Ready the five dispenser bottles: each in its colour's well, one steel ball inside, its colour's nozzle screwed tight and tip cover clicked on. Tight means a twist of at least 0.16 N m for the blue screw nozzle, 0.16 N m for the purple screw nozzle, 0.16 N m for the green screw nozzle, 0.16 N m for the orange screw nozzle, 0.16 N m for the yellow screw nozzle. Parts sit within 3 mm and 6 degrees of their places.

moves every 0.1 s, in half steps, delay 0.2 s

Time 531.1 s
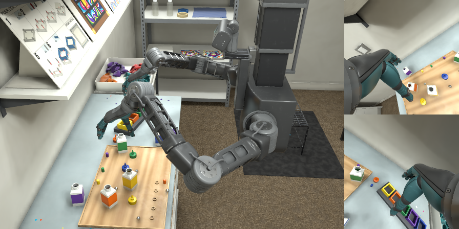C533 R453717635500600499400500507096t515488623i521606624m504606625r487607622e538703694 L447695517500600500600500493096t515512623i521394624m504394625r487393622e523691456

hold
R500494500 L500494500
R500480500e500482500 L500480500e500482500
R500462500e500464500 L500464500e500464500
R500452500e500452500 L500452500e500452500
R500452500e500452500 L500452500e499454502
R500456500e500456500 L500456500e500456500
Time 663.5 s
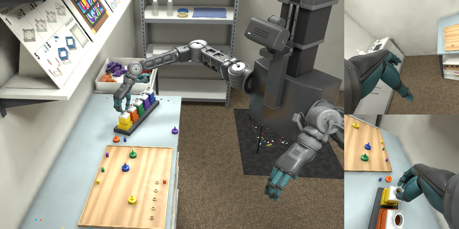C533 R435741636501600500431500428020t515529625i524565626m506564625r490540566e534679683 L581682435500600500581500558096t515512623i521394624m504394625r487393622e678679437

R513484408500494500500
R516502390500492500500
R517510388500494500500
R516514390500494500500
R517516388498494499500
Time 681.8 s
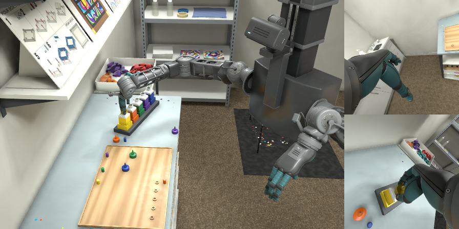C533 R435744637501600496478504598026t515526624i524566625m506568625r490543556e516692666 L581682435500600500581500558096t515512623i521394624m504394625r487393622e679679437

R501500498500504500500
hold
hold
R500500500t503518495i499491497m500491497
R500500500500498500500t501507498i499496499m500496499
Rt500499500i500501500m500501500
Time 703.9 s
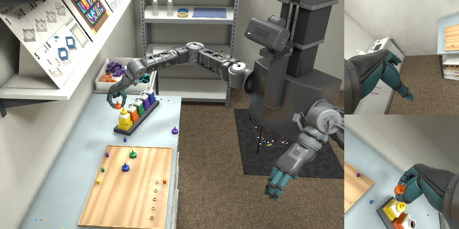C533 R430727624500600500400500493026t515526624i524566625m505567625r490542556e529680679 L581682435500600500581500558096t515512623i521394624m504394625r487393622e678679437

R510500524500460500500
R510500524500460500500
R510500524500462500500
R510500524500460500500
R510500524500460500500
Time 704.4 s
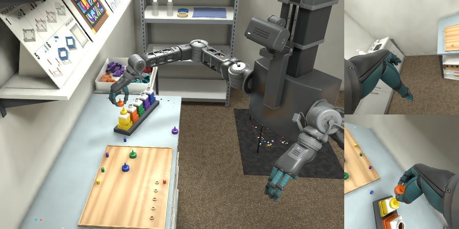C533 R433727630500600500409500458026t515526624i524566625m505567625r490542556e534678683 L581682435500600500581500558096t515512623i521394624m504394625r487393622e678679437

R510500524500460500500
R510500524500460500500
R510500524500460500500
R510500524500460500500
R510500522500460500500t501520494r499501499
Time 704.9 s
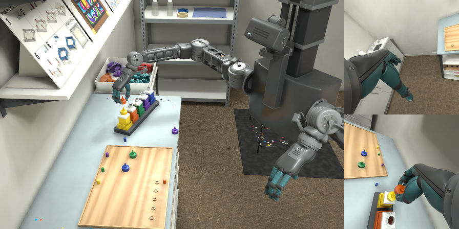C533 R435727636500600500430500429026t515526624i524566625m505567625r490542556e535678684 L581682435500600500581500558096t515512623i521394624m504394625r487393622e678679437

R510500522500460500500
R510500524501460498500
R510502524501460498500
R509502521500460500500
R510502524502460501500
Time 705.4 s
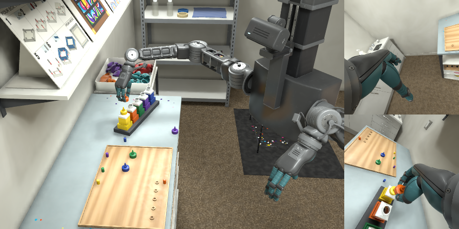C533 R438727643500600500460500409026t515526624i524566625m505567625r489543555e532679682 L581682435500600500581500558096t515512623i521394624m504394625r487393622e678679437

R510504524502460501500
R510506522501460498500
R510510522501460498500
R509516521500460500500
R509524521500462500500
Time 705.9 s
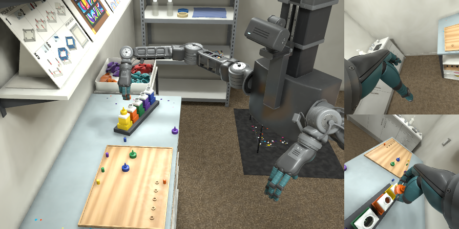C533 R440728648500600500495500400026t515526624i524566625m505567625r489543555e526681677 L581682435500600500581500558096t515512623i521394624m504394625r487393622e678679437

R506534516503472499500
R504542510503484499500
R502532505
R501514503500498500500
hold
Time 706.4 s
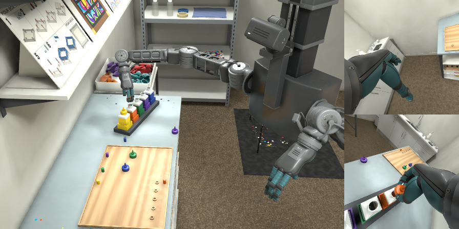C533 R442735653500600500523500403026t515526624i524566625m505567625r489543555e520683672 L581682435500600500581500558096t515512623i521394624m504394625r487393622e678679437

hold
hold
R500500500
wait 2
R500514500499500497500
R499528497500500496500
R499532497
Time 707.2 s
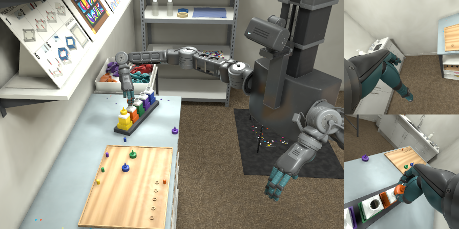C533 R442737653500600500524500403026t515526624i524566625m505567625r489543555e520684671 L581682435500600500581500558096t515512623i521394624m504394625r487393622e678679437

R499524497
R501514503
R500506500
hold
hold
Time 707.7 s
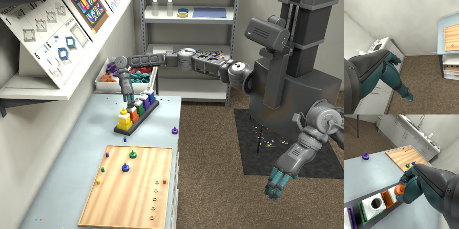C533 R442743653502600500524499403026t515526624i524566625m505567625r489543555e519685670 L581682435500600500581500558096t515512623i521394624m504394625r487393622e678679437

R500504500500544500500
R500504500503590499500m501491497
R505504504503612499500e599464579 Le501500498
R502504501500612500500
R502504501499602502500
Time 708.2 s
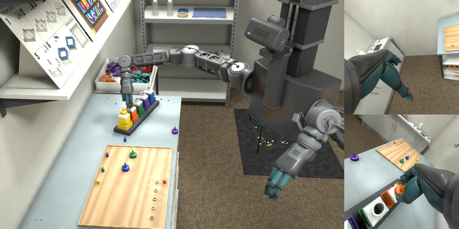C533 R442743653502600500494500400026t514526624i524566625m506567625r489543555e526682677 L581682435500600500581500558096t515512623i521394624m504394625r487393622e678679437

R502504501500592500500e563470531
R502504501502584501500
R502504501502576501500
R503504499502568501500
R503504499500566500500
